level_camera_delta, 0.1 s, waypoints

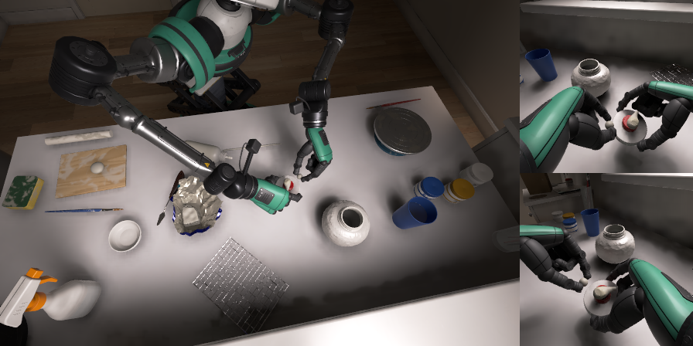R 90 644 261, 41 76 49, 77 0 -64, 43, tips 15 8 125, 15 87 125, 6 46 62, -10 43 56, -22 41 51. L 128 620 290, -42 82 -38, -69 -3 72, 4, tips 15 -33 125, 16 -60 125, 7 -44 73, -10 -40 65, -21 -39 58. Camera 708, 2 90 43, 100 -2 0

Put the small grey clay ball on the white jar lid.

R500500500500499501485t500509500i500492500m500499501r500500500l501499502 L493501497501501500498t500498500i501501500m499500501r500500500l499500501
